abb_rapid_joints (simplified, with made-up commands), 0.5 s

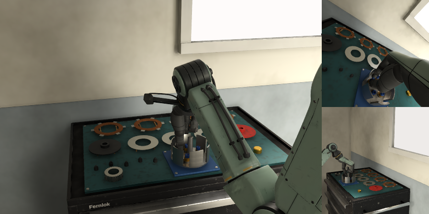R joints -10 6 125 -20 -98 28, 559 29 57, 1 2 -100, 90 -45 0, 0, tips 20 41 149, 22 67 151, 8 53 80, -13 50 72. Torso joints 747. Base. Camera -142 362 476, 87 -34 -37, -37 -93 0
MoveAbsJ [-9.7,5.7,124.9,-20.2,-98.0,27.9], v10, fine, tool0;
g_MoveTo 0.0;
Set_thumb [20.1,41.5,148.9];
Set_index [22.0,67.2,151.1];
Set_middle [7.7,53.4,80.3];
Set_ring [-13.2,49.7,71.7];
Set_torso [747.3];
Set_base [0.0,0.0,0.0];

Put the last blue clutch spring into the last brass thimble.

MoveAbsJ [-9.7,5.0,124.1,-20.1,-96.6,28.5], v20, fine, tool0;
g_MoveTo 1.2;
Set_thumb [19.9,40.4,148.9];
Set_index [21.8,68.2,151.1];
Set_middle [7.7,53.4,80.2];
Set_ring [-13.2,49.7,71.6];
